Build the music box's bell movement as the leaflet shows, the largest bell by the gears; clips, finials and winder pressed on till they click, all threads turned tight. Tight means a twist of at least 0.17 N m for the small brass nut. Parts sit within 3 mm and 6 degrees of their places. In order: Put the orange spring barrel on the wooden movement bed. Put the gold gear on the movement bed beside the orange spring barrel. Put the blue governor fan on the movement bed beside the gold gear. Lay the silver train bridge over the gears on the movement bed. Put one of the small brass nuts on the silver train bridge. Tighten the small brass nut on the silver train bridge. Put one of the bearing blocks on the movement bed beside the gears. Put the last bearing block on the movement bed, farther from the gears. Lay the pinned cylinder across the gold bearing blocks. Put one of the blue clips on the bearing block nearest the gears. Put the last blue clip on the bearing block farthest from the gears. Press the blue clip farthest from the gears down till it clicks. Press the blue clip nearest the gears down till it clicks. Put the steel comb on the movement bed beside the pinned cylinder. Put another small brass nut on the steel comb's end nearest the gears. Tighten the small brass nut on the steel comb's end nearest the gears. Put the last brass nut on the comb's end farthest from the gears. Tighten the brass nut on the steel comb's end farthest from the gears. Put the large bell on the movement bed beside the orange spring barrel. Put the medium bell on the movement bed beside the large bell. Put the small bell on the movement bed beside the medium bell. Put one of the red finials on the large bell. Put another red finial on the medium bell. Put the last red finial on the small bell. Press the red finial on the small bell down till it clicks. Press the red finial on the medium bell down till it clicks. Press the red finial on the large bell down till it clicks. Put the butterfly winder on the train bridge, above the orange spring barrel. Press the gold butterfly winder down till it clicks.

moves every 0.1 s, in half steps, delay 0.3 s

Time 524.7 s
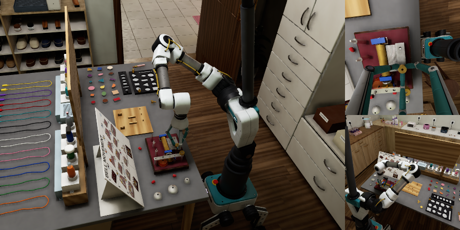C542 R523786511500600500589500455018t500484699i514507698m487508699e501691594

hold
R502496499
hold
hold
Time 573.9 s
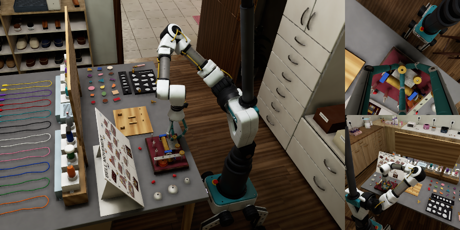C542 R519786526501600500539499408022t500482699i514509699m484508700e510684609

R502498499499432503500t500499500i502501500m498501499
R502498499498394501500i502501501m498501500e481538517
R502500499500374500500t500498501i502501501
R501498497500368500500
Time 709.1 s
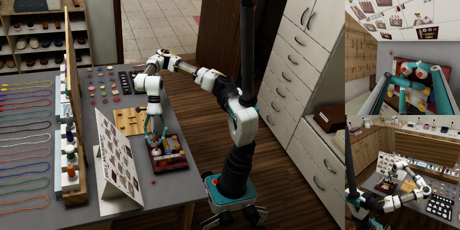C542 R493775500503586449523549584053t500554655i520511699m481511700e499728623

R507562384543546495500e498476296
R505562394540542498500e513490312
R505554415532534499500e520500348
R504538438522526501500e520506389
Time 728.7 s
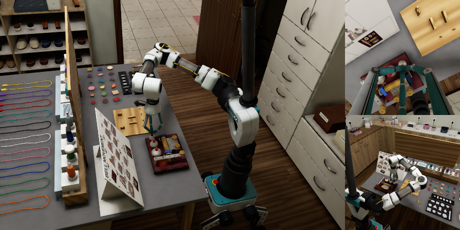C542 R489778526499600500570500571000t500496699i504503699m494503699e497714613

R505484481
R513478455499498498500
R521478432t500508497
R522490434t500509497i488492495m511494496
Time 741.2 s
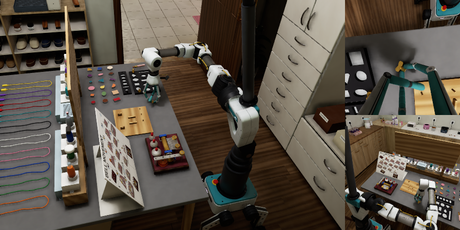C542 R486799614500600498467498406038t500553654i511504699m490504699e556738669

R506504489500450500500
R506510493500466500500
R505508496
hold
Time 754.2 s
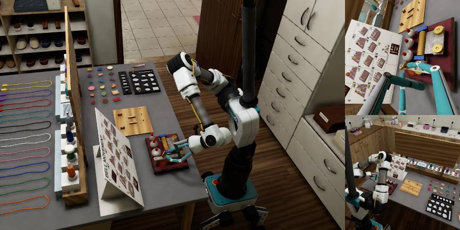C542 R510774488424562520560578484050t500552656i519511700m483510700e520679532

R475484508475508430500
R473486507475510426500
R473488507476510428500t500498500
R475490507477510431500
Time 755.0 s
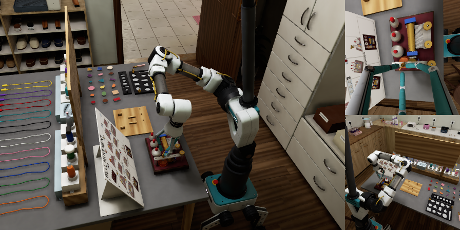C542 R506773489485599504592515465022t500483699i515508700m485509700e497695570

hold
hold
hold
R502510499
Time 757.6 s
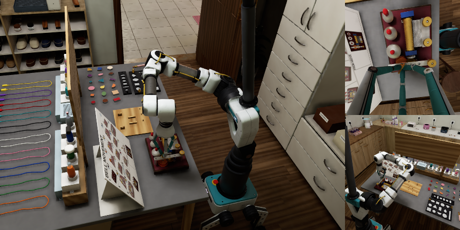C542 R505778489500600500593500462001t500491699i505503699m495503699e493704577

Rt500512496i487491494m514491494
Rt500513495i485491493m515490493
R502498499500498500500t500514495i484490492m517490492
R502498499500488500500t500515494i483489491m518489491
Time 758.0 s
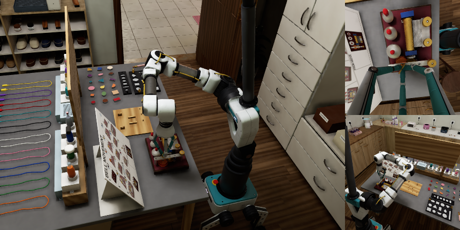C542 R505778489500600500593500462000t500492699i505503699m496503699e493704577

R502498499500472500500t500516494i482488491m519488490
R503498501500454500500i480488490m520487490
R503498501500440500500t500517493i479487489m522486489
R503498501500432500500t500518493i478486489m523486488
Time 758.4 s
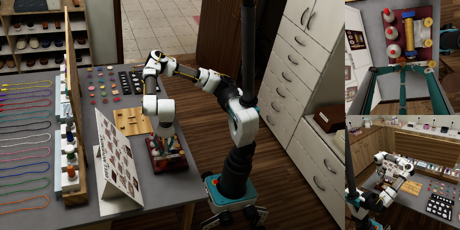C542 R505778489500600500594500466000t500493699i504503699m496504699e493705577

R502498499500432500500t500519492i477485487m524485487
R504498498500442500500t500520492i475485487m525484486
R504500498500456500500t500521491i474484486m527483485
R504498498500472500500t500522491i473483485m528483485
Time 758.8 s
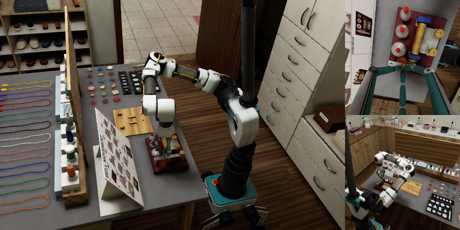C542 R505778489500600500600500501000t500493698i504503699m496504699e492707577

Rt500523490i472483484m529482483
Rt500524489i470482483m530481482
Rt500525489i469481482m531481481
Rt500526488i468481481m533480480
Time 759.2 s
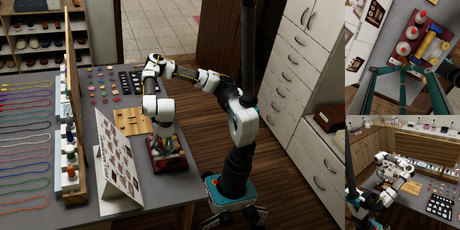C542 R506778489500600500597500526000t500493698i504503699m496503699e491709577

Rt500527488i467480480m534479480
R502502499t500528487i466479479m535479478
R502508499t500529486i464478477m536478477
R502514499t500530486i463478477m537477476
R502516499t500531485i462477476m538477475
R502516499t500532484i461477475m539476474
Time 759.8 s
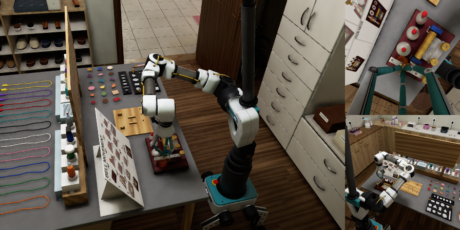C542 R505778489500600500596500527000t500493698i504503699m496503699e491709577

hold
hold
hold
R501500497500500500500t500528487i465479479m535478478
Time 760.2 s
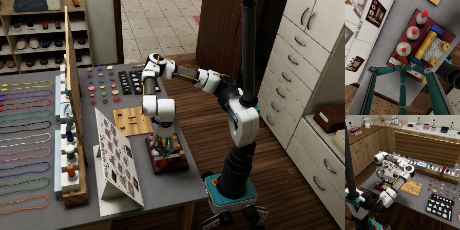C542 R505779490500600499596500527000t500493698i504503698m496503699e491710577

Rt500514494i482489490m518488490
Rt500496500i503501499m497501499
Rt500490502i511505501m489505501
Rt500489502
R502498499t500490502i509504502m490504502
Rt500497500i503502500m497502500
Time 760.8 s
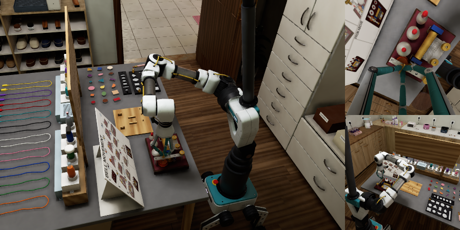C542 R505779489500600500596500527000t500492698i505504698m496504698e491710577

Rt500501500
R504494498
R504488498
R504478500
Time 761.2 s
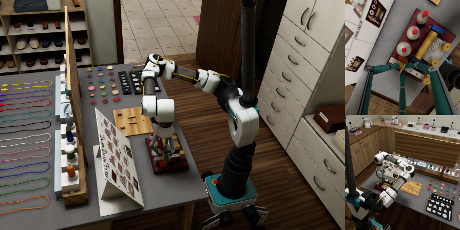C542 R505779489500600499596500527024t500481700i515509699m485509700e491710577

R504470500
R502472499
R502480499
hold
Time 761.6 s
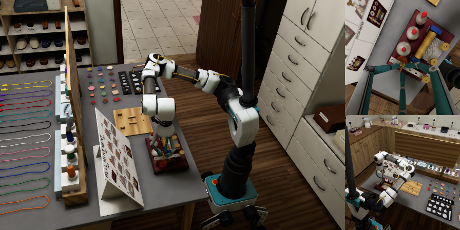C542 R505777489500600499596500527022t500483700i515509699m485509699e491709577

hold
hold
R505480502t500497499i502501500m497501500
R508462514t500491499i507504500m492504500
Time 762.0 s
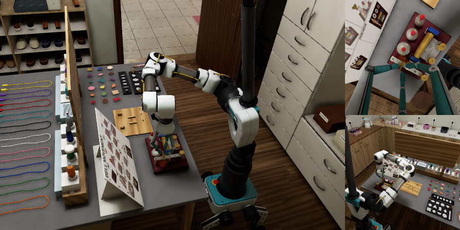C542 R505774490500600499596500527022t500483700i515509699m485509699e492707577

R517444540t500486500i512507500m488507500
R526438571t500484500i515508500m486508500
R534434594503500501500t500483500i515509500m485509500
R536432604t500483500i515509500m485509500
R537434602t500483500i515509500m484509500
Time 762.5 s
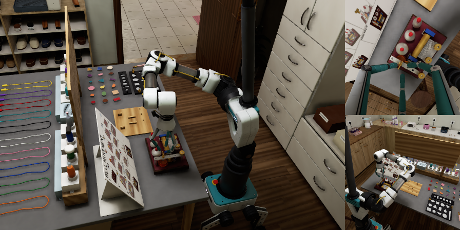C542 R506769492500600499596500527038t500474699i522513699m478513699e492705580

R534438596t500486500i513507500m487507500
R529450579e526486576
R522462556e522488556
R513476531e511498530
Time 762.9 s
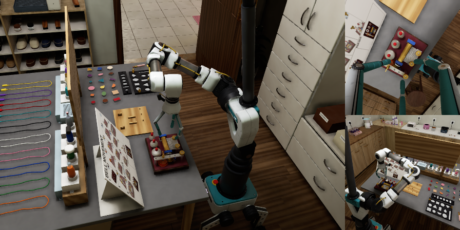C542 R512757509499600500596501527082t500452699i541524699m459524699e496701595

Re504502514
hold
hold
hold
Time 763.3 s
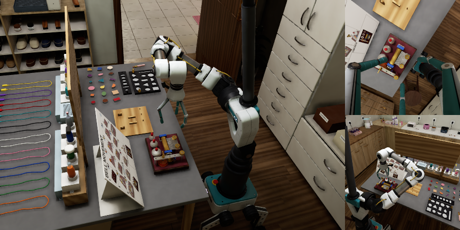C542 R516750521499600500596501526099t500444699i549528699m451528699e500698605

hold
hold
hold
hold
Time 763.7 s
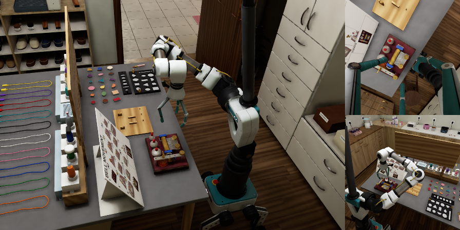C542 R516750521500600500596500527100t500443699i549528699m451528699e500698605

hold
hold
hold
hold
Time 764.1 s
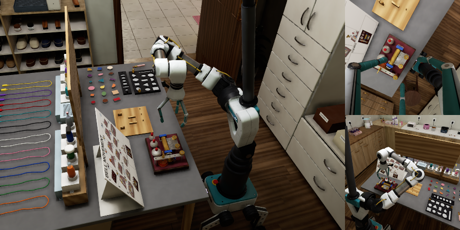C542 R516750521500600500596500527100t500443699i549528699m451528699e500698605

hold
hold
hold
hold
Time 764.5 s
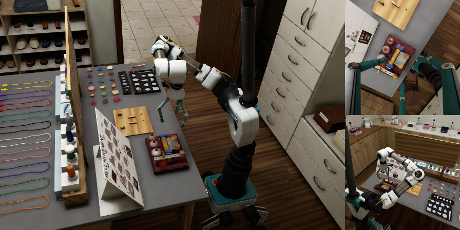C542 R516750521500600500596500527100t500443699i549528699m451528699e500698605

done
